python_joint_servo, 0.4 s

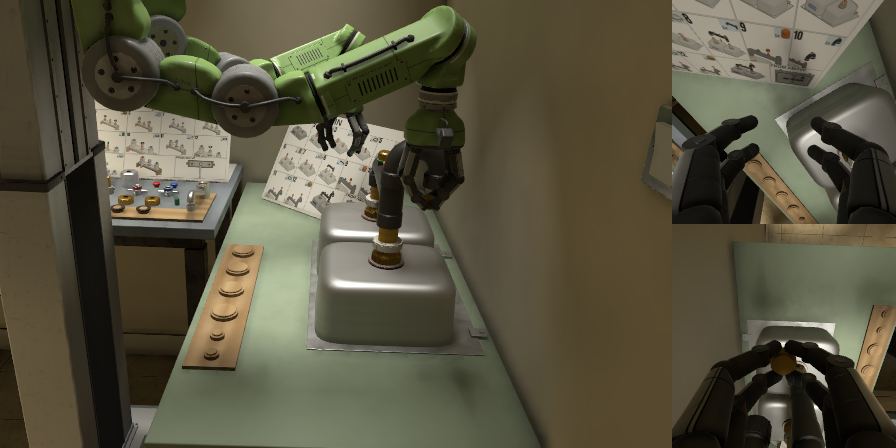R joints -6 7 59 50 116 152 -61, 563 -147 312, 2 0 -100, -100 -6 -2, 2, tips 19 -10 145, 18 9 146, -18 9 145, -18 -10 146. L joints 30 -15 66 58 126 140 -118, 438 404 244, 0 0 -100, 83 -56 0, 58, tips 19 37 146, 18 -37 146, -18 -37 147, -18 37 147. Torso joints 784. Base. Camera 382 -1053 637, 3 92 -38, 100 -1 5
right.servo_j([-0.104, 0.121, 1.022, 0.872, 2.029, 2.657, -1.069])
right.gripper.move(0.002)
right.move_thumb(0.019, -0.010, 0.145)
right.move_index(0.018, 0.009, 0.146)
right.move_middle(-0.018, 0.009, 0.145)
right.move_ring(-0.018, -0.010, 0.146)
left.servo_j([0.526, -0.259, 1.153, 1.012, 2.199, 2.446, -2.062])
left.gripper.move(0.058)
left.move_thumb(0.019, 0.037, 0.146)
left.move_index(0.018, -0.037, 0.146)
left.move_middle(-0.018, -0.037, 0.147)
left.move_ring(-0.018, 0.037, 0.147)
torso.move(0.784)
base.move(0.000, 0.000, 0.000)

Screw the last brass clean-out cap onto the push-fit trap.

right.servo_j([-0.258, 0.100, 1.470, 0.460, 1.964, 2.735, -1.818])
right.gripper.move(0.000)
right.move_thumb(0.018, -0.005, 0.143)
right.move_index(0.018, -0.002, 0.142)
right.move_middle(-0.018, 0.001, 0.142)
right.move_ring(-0.018, 0.001, 0.141)
left.servo_j([0.525, -0.257, 1.151, 1.011, 2.200, 2.445, -2.060])
left.move_middle(-0.018, -0.038, 0.147)
